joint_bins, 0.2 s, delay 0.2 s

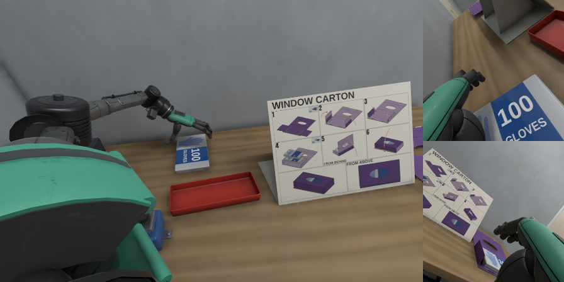R joints 3 64 -2 108 128 -34 -68, 518 -250 145, 46 49 -74, 50 55 67, 96, tips 15 -12 123, 21 106 124, 4 106 125, -12 106 122, -28 103 103. L joints 90 87 -102 55 141 -67 -80, 414 621 64, -2 -7 -100, -82 57 -3, 96, tips 15 36 106, 21 -130 107, 4 -130 108, -13 -129 106, -30 -122 87. Torso joints 250. Base. Head 50 31. Camera 110 69 499, 49 66 -58, 76 -64 -9

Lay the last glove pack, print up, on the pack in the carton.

128 128 128 128 128 128 128 255 128 128 128 128 128 128 128 128 128 128 128 128 128 128 128 118 122 125 122 140 133 118 255 128 126 130 128 129 129 128 128 128 128 129 129 128 128 128 128 128 128 128 128 128
